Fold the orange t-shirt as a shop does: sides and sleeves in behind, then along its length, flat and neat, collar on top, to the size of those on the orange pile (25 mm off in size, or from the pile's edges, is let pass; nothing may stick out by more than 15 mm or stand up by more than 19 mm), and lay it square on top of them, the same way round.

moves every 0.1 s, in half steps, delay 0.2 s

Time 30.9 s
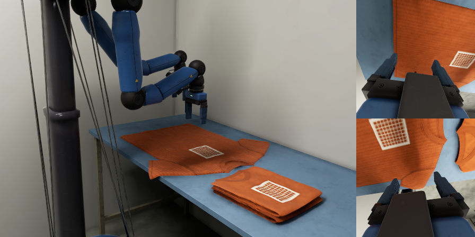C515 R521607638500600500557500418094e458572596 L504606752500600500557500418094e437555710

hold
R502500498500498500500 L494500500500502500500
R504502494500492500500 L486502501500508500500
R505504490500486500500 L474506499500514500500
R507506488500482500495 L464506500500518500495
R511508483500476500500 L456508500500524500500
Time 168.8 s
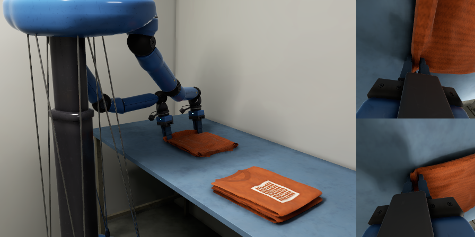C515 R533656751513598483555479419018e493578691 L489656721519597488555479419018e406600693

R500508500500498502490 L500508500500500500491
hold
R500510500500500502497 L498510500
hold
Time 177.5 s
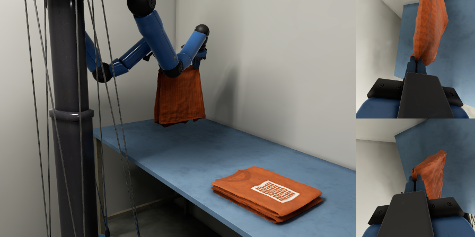C515 R526563761489587548550546427008e495552675 L482563731511581558550546427007e411560683

hold
hold
R500498500
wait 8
B497498501
B494495501
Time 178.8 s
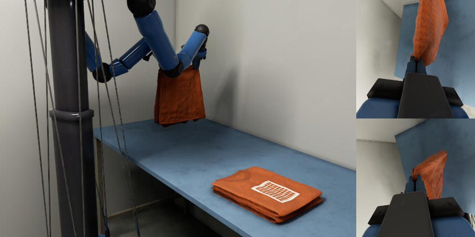C515 R525563761489587548550546427008e495552675 L482563731511581558550546427007e411560683

B491491501
B489489501
B486487501
B484485502
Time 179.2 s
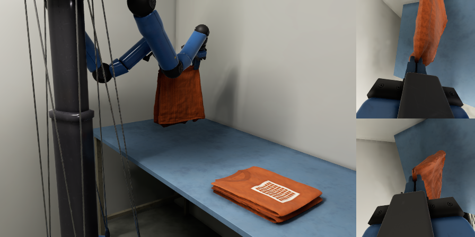C515 R526563758489587547550546427008e496552671 L483563728511581558551546427007e412560678

B482482502
L498498498 B479480502
B477478503
B475476503
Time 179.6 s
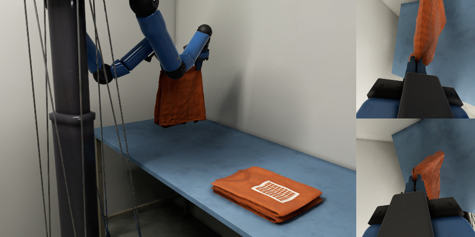C515 R529563749489587547551546427008e499552661 L486563718510581558551546427007e415560668

B473474503
B471472503
R500498498 B469470503
B468469504
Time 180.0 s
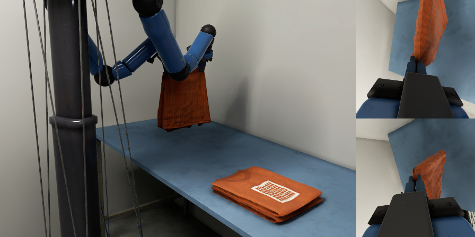C515 R533563734488587547551546428008e504552646 L490563703510581558552546428007e420560652

B466468504
B465467504
B464466504
B464465504
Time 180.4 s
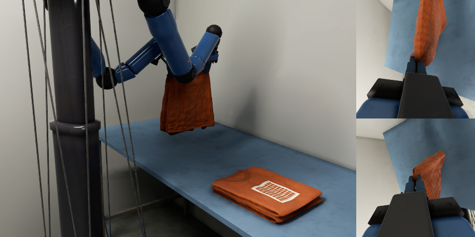C515 R538563717487587547552546428008e511552627 L496563685509581558553546428007e427560632

B463464504
B462463504
B462463504
B462464504
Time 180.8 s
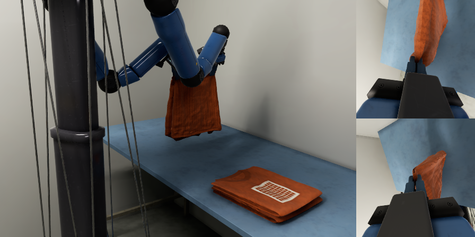C515 R544563696487587547553546429008e518552607 L502563664508581559553546429007e434560611

B463464504
B463464504
B463465505
B464466505
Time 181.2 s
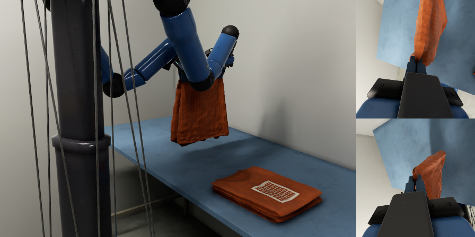C515 R551563676486587547554546430008e526552586 L510563643508581559554546430007e442560589

B465466504
B466467503
B467469503
B469470504
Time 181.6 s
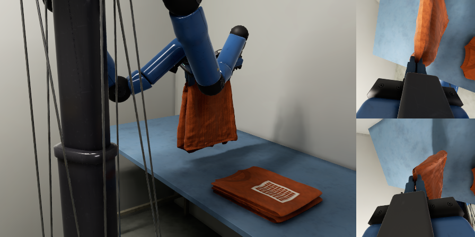C515 R558563657486587547555546430008e534552567 L516563623507581559555546431007e450560568

B471472504
B472473503
B474475502
B476477503
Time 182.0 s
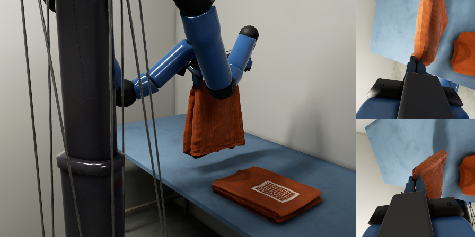C515 R564563640485587547556546431008e540552550 L523563606506581559556546431007e456560551

B479480503
B481482502
B483484501
B485486502
